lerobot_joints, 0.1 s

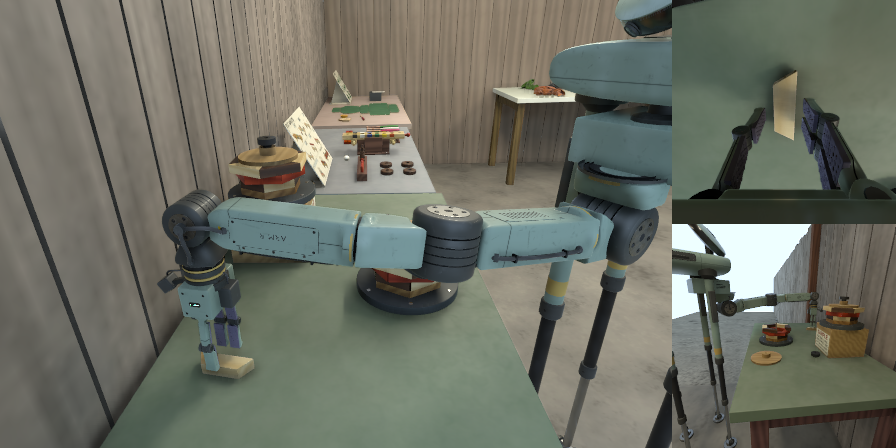R joints -1 99 94 41 81 94 2, 881 -230 49, 0 0 -100, -66 -75 0, 47. Torso joints 608. Base. Camera 949 362 531, -41 -81 -42, -88 47 -4
{"j1.pos": -1.3, "j2.pos": 99.1, "j3.pos": 93.7, "j4.pos": 41.1, "j5.pos": 81.3, "j6.pos": 94.5, "j7.pos": 1.6, "grip.pos": 39, "t1.pos": 608.3, "forward.pos": 0.0, "left.pos": 0.0, "turn_left.pos": 0.0}

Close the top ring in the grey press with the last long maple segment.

{"j1.pos": -1.6, "j2.pos": 97.7, "j3.pos": 94.1, "j4.pos": 42.1, "j5.pos": 81.8, "j6.pos": 93.0, "j7.pos": 1.1, "grip.pos": 39, "t1.pos": 608.3, "forward.pos": 0.0, "left.pos": 0.0, "turn_left.pos": 0.0}
